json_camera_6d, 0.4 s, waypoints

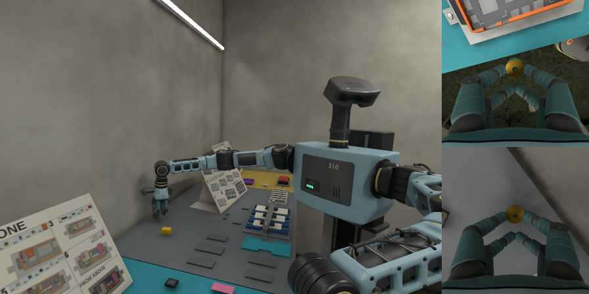R -291 316 1138, -9 98 16, -48 -18 86, 22, tips 19 -19 130, 19 19 131, -19 6 126, -19 -7 127. L 127 401 341, -1 99 14, 55 -11 83, 23, tips 19 19 131, 19 -20 131, -19 -7 126, -19 6 127. Base. Camera 521, 2 -99 -15
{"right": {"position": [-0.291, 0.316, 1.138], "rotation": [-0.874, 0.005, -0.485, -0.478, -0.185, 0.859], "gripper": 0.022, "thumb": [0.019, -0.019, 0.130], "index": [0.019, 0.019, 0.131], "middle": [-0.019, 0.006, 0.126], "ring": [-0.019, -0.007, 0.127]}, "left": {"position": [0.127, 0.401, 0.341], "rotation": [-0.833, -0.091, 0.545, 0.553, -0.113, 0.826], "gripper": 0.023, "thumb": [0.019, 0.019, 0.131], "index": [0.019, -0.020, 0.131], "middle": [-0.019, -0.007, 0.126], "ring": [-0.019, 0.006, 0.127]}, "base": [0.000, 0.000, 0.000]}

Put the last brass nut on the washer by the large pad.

{"right": {"position": [-0.250, 0.274, 1.099], "rotation": [-0.872, 0.009, -0.489, -0.483, -0.181, 0.857], "gripper": 0.008, "thumb": [0.019, -0.009, 0.127], "index": [0.019, 0.002, 0.125], "middle": [-0.019, 0.003, 0.125], "ring": [-0.019, -0.004, 0.126]}, "left": {"position": [0.130, 0.389, 0.383], "rotation": [-0.475, -0.139, 0.869, 0.880, -0.055, 0.473], "gripper": 0.008, "thumb": [0.019, 0.009, 0.127], "index": [0.019, -0.002, 0.124], "middle": [-0.019, -0.004, 0.125], "ring": [-0.019, 0.003, 0.125]}, "base": [0.000, 0.000, 0.000]}
